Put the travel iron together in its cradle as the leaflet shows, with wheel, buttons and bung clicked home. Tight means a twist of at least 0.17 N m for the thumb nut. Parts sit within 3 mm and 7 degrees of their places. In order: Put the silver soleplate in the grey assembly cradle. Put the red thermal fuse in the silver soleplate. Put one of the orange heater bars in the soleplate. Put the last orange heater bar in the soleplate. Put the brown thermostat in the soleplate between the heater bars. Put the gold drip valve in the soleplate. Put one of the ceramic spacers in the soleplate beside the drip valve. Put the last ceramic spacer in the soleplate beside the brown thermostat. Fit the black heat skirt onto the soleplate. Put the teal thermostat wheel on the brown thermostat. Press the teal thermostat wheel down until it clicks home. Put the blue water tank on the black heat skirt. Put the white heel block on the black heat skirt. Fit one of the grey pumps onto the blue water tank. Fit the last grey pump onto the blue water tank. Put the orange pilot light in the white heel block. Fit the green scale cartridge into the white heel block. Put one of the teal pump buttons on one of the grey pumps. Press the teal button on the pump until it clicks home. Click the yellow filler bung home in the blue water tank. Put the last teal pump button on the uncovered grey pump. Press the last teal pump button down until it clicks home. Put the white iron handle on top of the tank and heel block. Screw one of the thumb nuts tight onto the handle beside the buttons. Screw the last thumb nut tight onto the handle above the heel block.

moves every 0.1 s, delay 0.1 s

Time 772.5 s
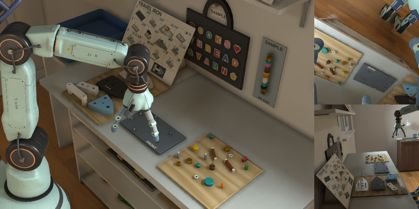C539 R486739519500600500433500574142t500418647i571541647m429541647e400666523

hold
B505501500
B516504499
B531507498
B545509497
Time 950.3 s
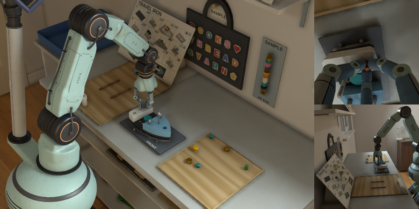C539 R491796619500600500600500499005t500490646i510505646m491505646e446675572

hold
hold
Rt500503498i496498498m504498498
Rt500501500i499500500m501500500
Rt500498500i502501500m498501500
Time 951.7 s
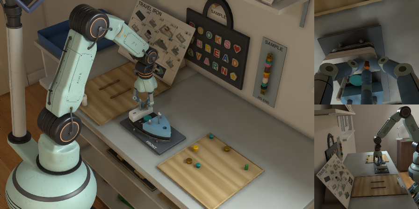C539 R491793619500600500600500499016t500484646i514508646m486508647e445675572

R504470497
R510466492500499500500
R523476483
R535490473499499500500
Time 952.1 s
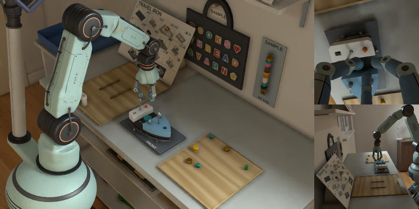C539 R496782615501600501600499500020t500482646i515509646m484509647e441672566

R543502467499498500500
R547508463
R550511461500498500500
R551512461500498500500
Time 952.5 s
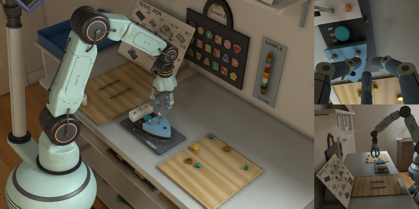C539 R515784599500600501600500503020t500482646i515509646m484509647e450675565

R551512461499498499500
R550512461499498499500
R550512461500498499500
R550512461500498499500
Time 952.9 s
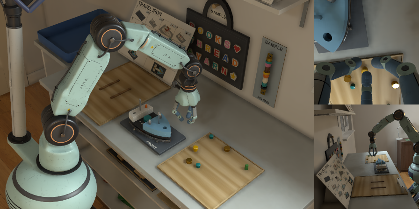C539 R537789582500600501600500506020t500482646i515509646m484509647e465682563

R550512462499498499500
R550513461499498499500
R550513461500498499500
R550512462500498499500
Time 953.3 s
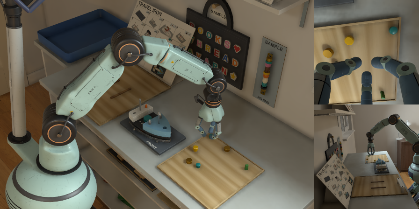C539 R559794565500600500600500509020t500482646i515509646m484509647e481694558

R550512462499498499500
R549512462499498499500
R545513465
R539513470500499499500
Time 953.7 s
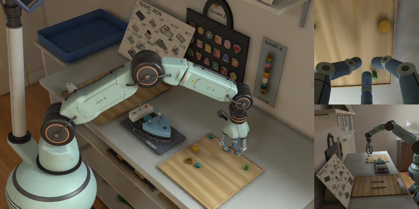C539 R581800546500600500599500511020t500482646i515509646m484509647e496712549

R527511480500499499500
R515509490
R506504496
hold
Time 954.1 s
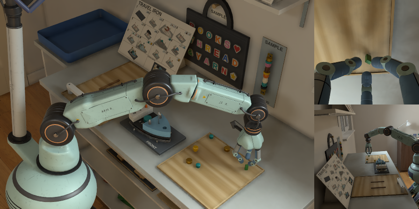C539 R587803542500600500599500512020t500482646i515509646m484509647e502723545

R500500500
hold
R500501501
R500506500500501500500
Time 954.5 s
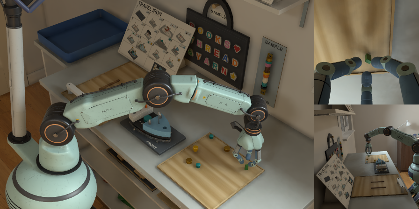C539 R587803542501600500599499512020t500482646i515509646m484509647e502723545

R500512500500502500500
R500515500500503500500
R500514501500503500500
R500509501
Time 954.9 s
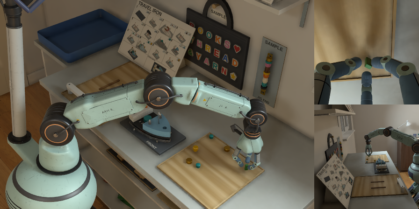C539 R587809542500600500600500508020t500482646i515509646m484509647e503725546

R500503500
hold
hold
Rt500504500i496498500m505497500
hold
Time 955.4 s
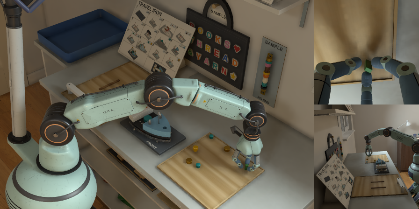C539 R587809542501600500600499508016t500484646i514508646m486508647e503725546

Rt500505500
Rt500504500i496498500m505497499
Rt500504500i496498500m505497499
Rt500504500i500501500m501500500
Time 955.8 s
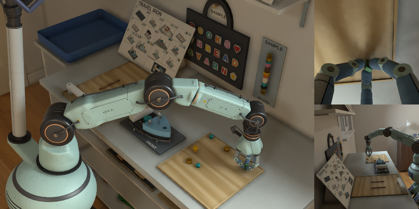C539 R587809542501600500600499508008t500488646i511506647m490505647e503725546

Rt500505500i501501500
Rt500501499i497498498m504498498
Rt500503498i491495496m509495496
Rt500503497i488493494m511494494
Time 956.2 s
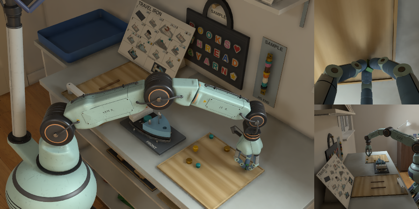C539 R587809542501600500600499508005t500491646i511506646m491505647e503725546

Ri490495495m509496495
Rt500504498i490497496m509497495
hold
hold
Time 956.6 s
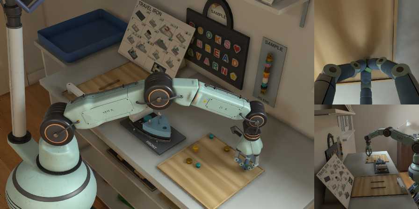C539 R587809542501600500600499508004t500491646i510505646m491504646e503725546

R495495503500499500500
R487489507501498500500
R474482515501496500500
R461479523501494500500
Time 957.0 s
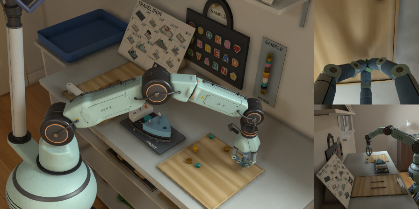C539 R581805545501600501599499511004t500491646i510505647m491504646e498716548

R451478529502492500500
R446479531503491500500
R445479532502491500500
R446480531502492500500i490497495m510498495
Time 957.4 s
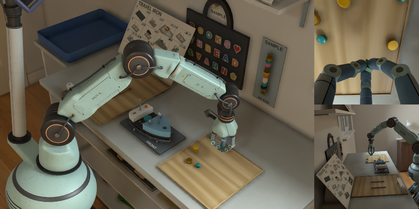C539 R556795560502600504597497525004t500491646i510505647m491504646e481693554

R445480532503491500500
R445479532503491501500
R445479532502491501500
R446480532502491500500
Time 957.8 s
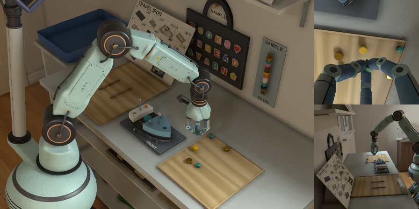C539 R533786574502600508593495538004t500491646i510505647m491504646e461679558

R446480533502491500500
R446480532503491500500
R446479532503491500500
R447479532502491500500
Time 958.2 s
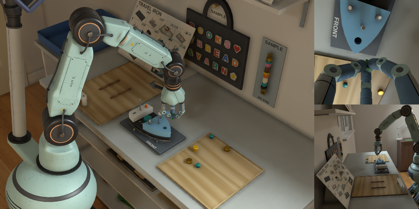C539 R509778589503599511587492549004t500491646i510505647m491504646e440670558

R447480532502491500500
R447481532503491500500
R448483531503492500500
R453490529502493500500
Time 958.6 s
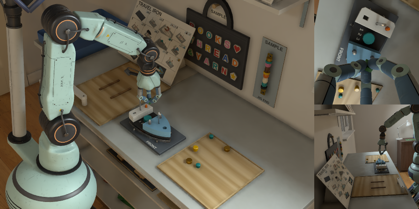C539 R486770602503599514580489559004t500491646i510505647m491504646e424666551

R465509522502494500500
R479529514502496501500
R490543507501498501500
R497546502
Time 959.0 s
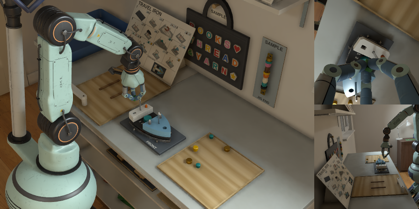C539 R478781607502599516577488563004t500491646i510505647m491504646e425666552

R499536500
R500521500
R500509500
Rt500503499m510499496
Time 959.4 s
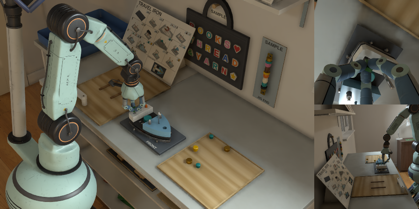C539 R478792607502599516577488563004t500491646i510505647m491504646e432668557

hold
hold
R500501500m511498495
R500502501501499500500
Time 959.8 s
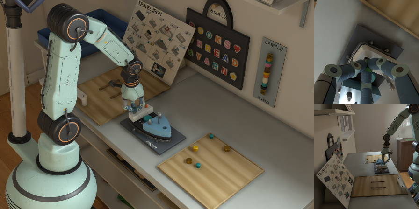C539 R478792607502599516577488563004t500491646i510505647m491505647e432668557

R500503501i489498495
R500503500
R500502500
R500501500t500502499
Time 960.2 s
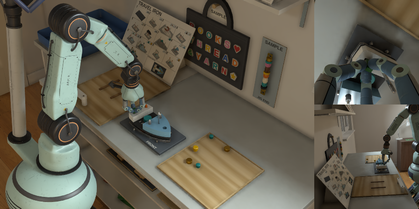C539 R478794608502599517576487564004t500491646i510506647m491505647e432668558

hold
R500501499
hold
R500500499m511499495
